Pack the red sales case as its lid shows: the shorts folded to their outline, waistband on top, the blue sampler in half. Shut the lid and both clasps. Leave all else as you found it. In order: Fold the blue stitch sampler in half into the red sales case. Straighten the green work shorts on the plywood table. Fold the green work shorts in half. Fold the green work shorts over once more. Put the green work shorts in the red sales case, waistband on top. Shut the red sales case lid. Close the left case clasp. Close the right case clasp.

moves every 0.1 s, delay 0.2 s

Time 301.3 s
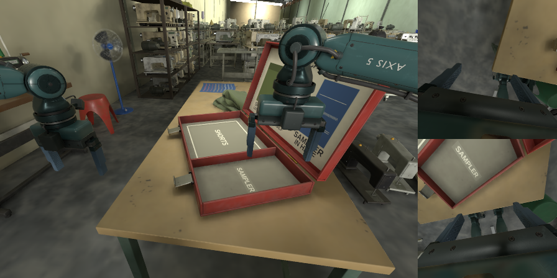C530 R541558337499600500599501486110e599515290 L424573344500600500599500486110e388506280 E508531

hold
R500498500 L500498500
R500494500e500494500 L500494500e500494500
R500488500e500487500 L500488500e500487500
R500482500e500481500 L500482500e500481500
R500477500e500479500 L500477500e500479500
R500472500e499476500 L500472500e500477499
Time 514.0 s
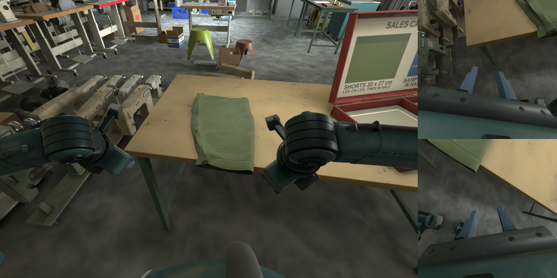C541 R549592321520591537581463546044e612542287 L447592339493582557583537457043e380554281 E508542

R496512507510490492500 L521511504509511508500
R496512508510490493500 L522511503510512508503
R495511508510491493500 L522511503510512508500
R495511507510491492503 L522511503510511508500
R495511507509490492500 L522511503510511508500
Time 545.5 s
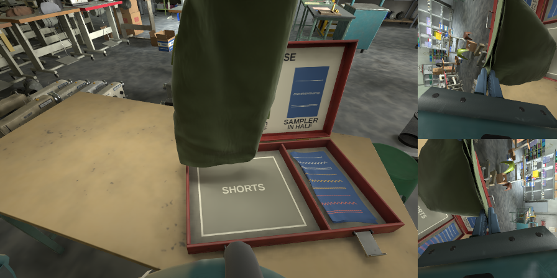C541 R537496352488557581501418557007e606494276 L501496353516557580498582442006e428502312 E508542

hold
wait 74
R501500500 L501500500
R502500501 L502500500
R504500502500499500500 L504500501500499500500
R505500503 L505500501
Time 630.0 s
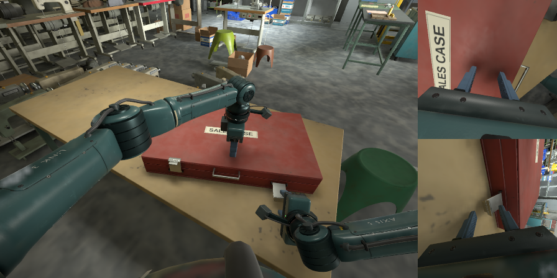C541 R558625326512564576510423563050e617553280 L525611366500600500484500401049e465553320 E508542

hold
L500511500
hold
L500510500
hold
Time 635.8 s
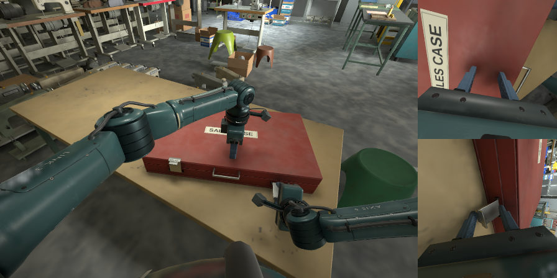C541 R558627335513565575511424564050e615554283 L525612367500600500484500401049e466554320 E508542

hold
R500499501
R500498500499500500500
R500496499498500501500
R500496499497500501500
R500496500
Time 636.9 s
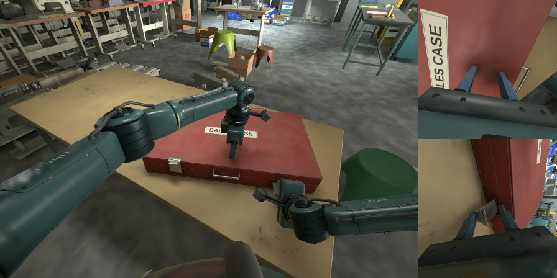C541 R558624334512569571511428568051e617551282 L525612367500600500484500401049e466554320 E508542

R500495502498500500500
R501495502498500500500
R501496502498500501500
R501496503498500501500
R500496503498500500500
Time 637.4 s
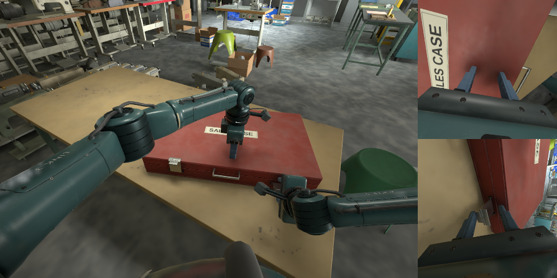C541 R558621334512572569512430571050e617548282 L525612367500600499484500401049e466554320 E508542

R500496503498500500500e499491503
R500496503498500500500e500492502
R501496504498500500500
R501496504497500501500
R501496504
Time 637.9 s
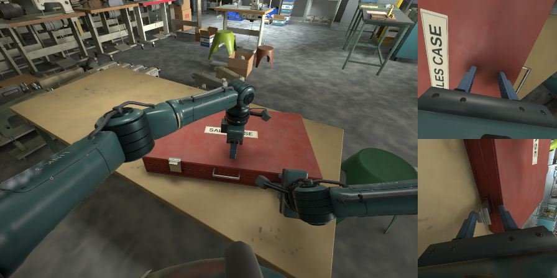C541 R558618335511574566512433573050e618545282 L525612367500600499484500401049e467553320 E508542

R501496504498500500500
R501498503
hold
hold
hold
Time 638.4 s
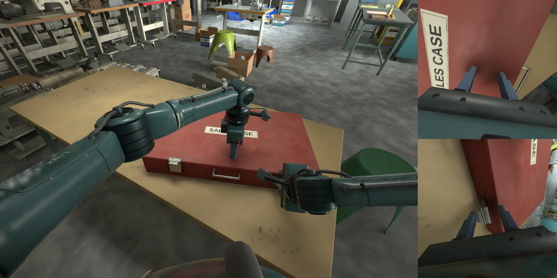C541 R558616336511577563513436576050e618542282 L525612367500600499484500401049e466553320 E508542

hold
R501502502
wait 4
R500500503499500500500
R501499505498500501500
R501497505498500501500
R501498504
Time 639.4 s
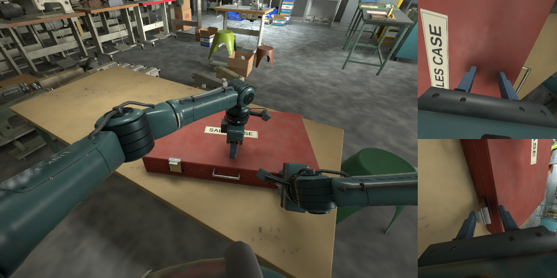C541 R559616337511577563513436576050e618542282 L525612367500600500484500401049e466553320 E508542

R500498504498500500500
R500499504
R500499504498500500500
R501499503
R501498504498500500500
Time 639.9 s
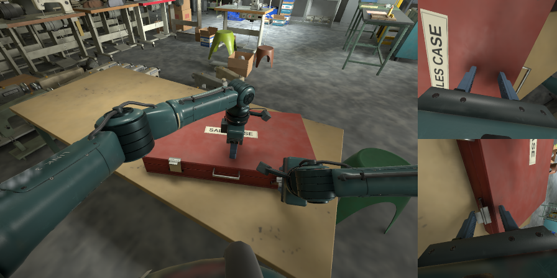C541 R559615339510579560513439578050e618540283 L525612367500600500484500401049e466553320 E508542

R501499504
R501499504499500501500
R501499504498500501500
R501499504
R500499504498500500500
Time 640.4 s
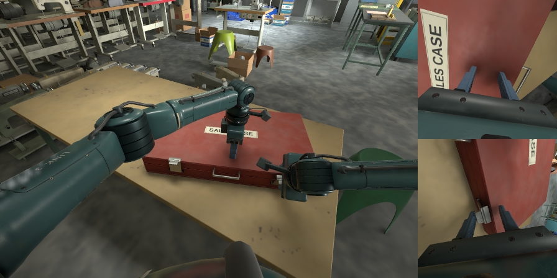C541 R559614340510581558514441580050e618539283 L525612367500600499484500401049e466553320 E508542

R500499504
R501499504498500500500
R501499504
R501499504498500501500
R500500504
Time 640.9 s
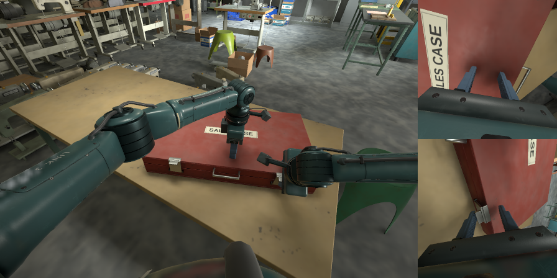C541 R559613341510583555514444582050e617538283 L525612367500600500484500401049e466553320 E508542

R501500504498500500500
R501500504498500500500
R501500505
R501500506499500500500
R501499507499500500500
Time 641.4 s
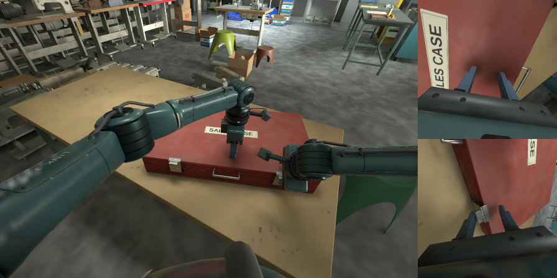C541 R560612343509585553514447583051e617537284 L525612367500600500484500401049e466553320 E508542

R502499508499500500500
R502498509499500500500
R502498510
R502498510501500500500
R502498509
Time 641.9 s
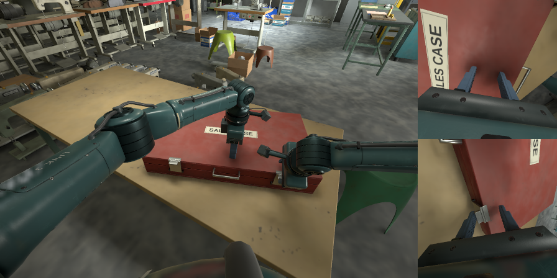C541 R560612344509587549514451586052e616536285 L525612367500600500484500401049e466553320 E508542

hold
R502498509502500500500
hold
hold
L499510499500500500500
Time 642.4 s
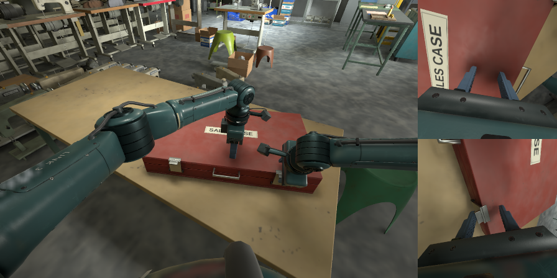C541 R560613344508588547515452587052e616536285 L525612367500600500484500401049e466553320 E508542

R501497507 L499509499500500500503
R501497505 L499506500
R500496501502500500507e501495499 L499501499500500500506
R500494495 L499493498
R500494486501500500511 L500484499501500500509
R502492481 L500479499505500499500
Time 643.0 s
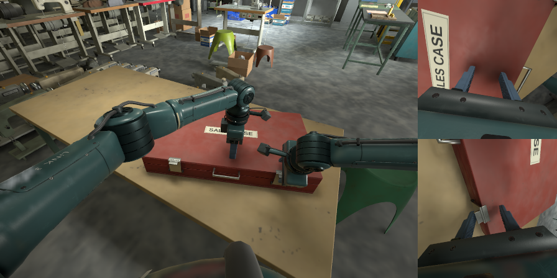C541 R560612344508587548515451586058e616536284 L525612366500600500484500401055e466553320 E508542

R504488481501500500510 L498479496508500498509
R506485483 L495480493509500498500
R508485484500500500505 L494481490510500498508
R510486486500500500500 L494483488510500499500
R512487488502500499503 L492484487509500499503
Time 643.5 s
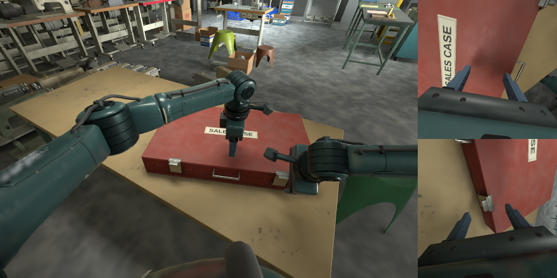C541 R561607336508587550514450585078e621533279 L523603365502600510484510402073e457551322 E508542

R514489488 L491484487508500499500
R515490488503500500500 L488485488508500498503
R516489489503500500500 L486485487509500498500
R517490489503500499505 L484485487509500499500
R517491490503500499500 L483487488508500499500
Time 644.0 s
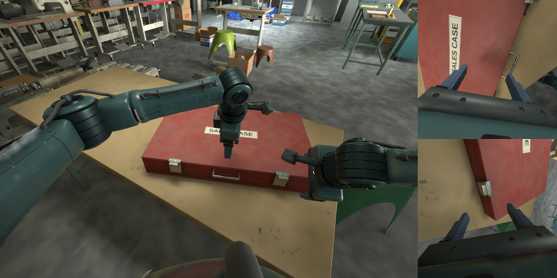C541 R568600329509585552514447584085e628531268 L519594358505596527485527405087e444549323 E508542

R516493491 L484489489507500499503
R511495493501500500500 L488492492505500499500
R507497496501500500500 L492496495503500500500
L496499498
R501500500
